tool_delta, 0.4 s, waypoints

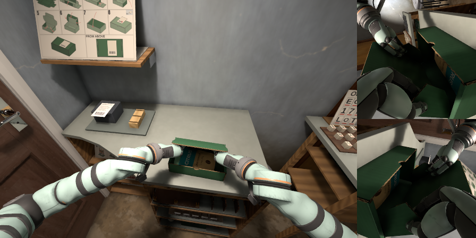R 154 450 319, 21 58 79, -94 -11 33, 0, tips 12 33 103, 17 44 103, 4 43 102. L -17 450 353, 11 57 81, -99 11 6, 0, tips 12 -33 103, 17 -45 103, 4 -44 102. Base. Head 8 34. Camera 1368, -1 66 75, 100 2 0

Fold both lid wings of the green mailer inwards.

R534496507494461502500t501515494i500492497m500500500 L534505507506461498500t501485494i500508496m500500500
